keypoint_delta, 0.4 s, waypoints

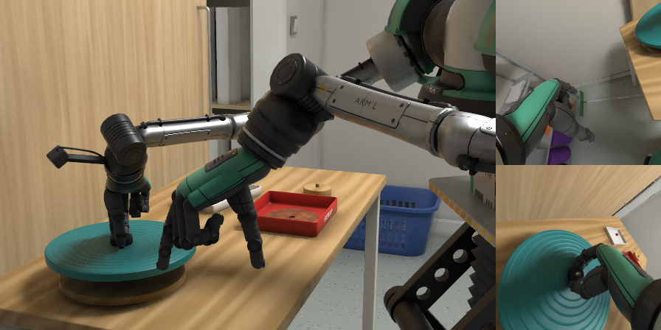R -225 410 1118, 1 100 1, -19 -1 98, 29, tips 15 25 124, 25 69 125, 7 70 125, -10 43 55, -22 41 51. L -45 292 721, -1 100 0, 100 1 5, 64, tips 16 7 124, 16 -100 125, 6 -44 74, -10 -40 66, -21 -39 60. Base. Camera 1292, 0 25 97, 100 1 0

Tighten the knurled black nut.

R501499501497501515504501486t501524492i498489497m499487495r500500500l500500500 L501499501500501500500501500t500500500m500500500r500500500l500500500 B500500500
